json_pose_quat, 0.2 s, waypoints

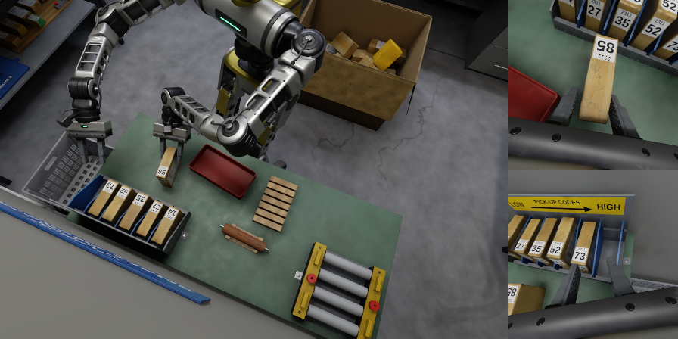R 626 -101 163, 56 47 -68, 64 -77 1, 41. L 447 17 72, 55 28 -79, 46 -89 0, 46. Base. Camera 608 490 987, -32 -23 -92, -66 75 4
{"right": {"position": [0.626, -0.101, 0.163], "rotation": [0.135, -0.860, -0.315, -0.377], "gripper": 0.041}, "left": {"position": [0.447, 0.017, 0.072], "rotation": [0.078, -0.919, -0.223, -0.317], "gripper": 0.046}, "base": [0.000, 0.000, 0.000]}

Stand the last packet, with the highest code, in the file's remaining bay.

{"right": {"rotation": [0.135, -0.861, -0.314, -0.377]}, "left": {"position": [0.447, 0.016, 0.073], "rotation": [0.076, -0.918, -0.228, -0.316], "gripper": 0.041}}
